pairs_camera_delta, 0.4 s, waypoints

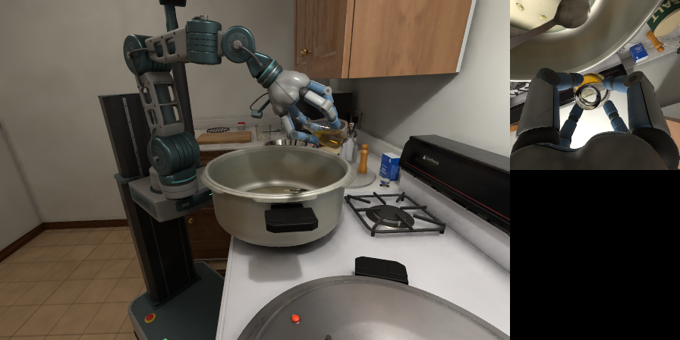R 164 -108 578, 75 61 25, 60 -79 11, 56, tips 0 -40 157, 31 0 157, 0 35 157, -44 0 157. Camera 1276, -5 -93 -35

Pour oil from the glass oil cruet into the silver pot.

position x=-15 y=+14 z=-1 rotation rx=-12.6 ry=-5.4 rz=-6.2 grip=-15 thumb thumb_x=+0 thumb_y=+22 thumb_z=-8 index index_x=-32 index_y=+0 index_z=-17 middle middle_x=+0 middle_y=-33 middle_z=-16 ring ring_x=+34 ring_y=+0 ring_z=-13
